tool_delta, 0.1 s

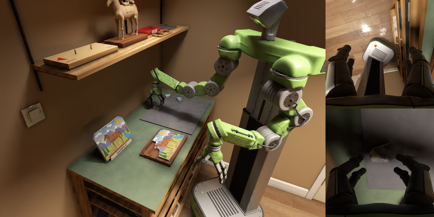R -46 819 1417, -1 100 -5, 93 -1 -36, 73, tips 19 -45 147, 18 45 147, -18 44 146, -18 -44 147. L 237 771 683, 0 100 0, -75 0 67, 126, tips 18 74 147, 18 -74 147, -18 -74 147, -18 74 147. Base. Camera 1680, 1 52 85, 100 -1 0

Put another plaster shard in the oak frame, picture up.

R500499505501500501501t500500500i500500500m500500500r500500500 L500500500 B500500500
